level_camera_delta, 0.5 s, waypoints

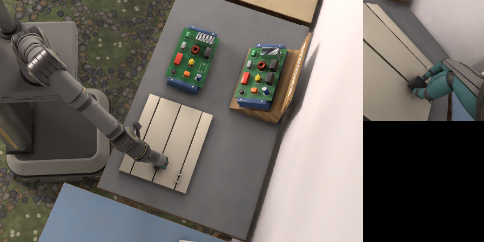R -5 1665 456, 0 100 0, 94 0 -34, 8, tips 13 25 105, 13 54 105, 5 36 62. Base. Camera 1687, 4 94 34, 100 -4 0

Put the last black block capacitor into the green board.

R501483500500500500492t501510497i501490497m500500494 B500500500
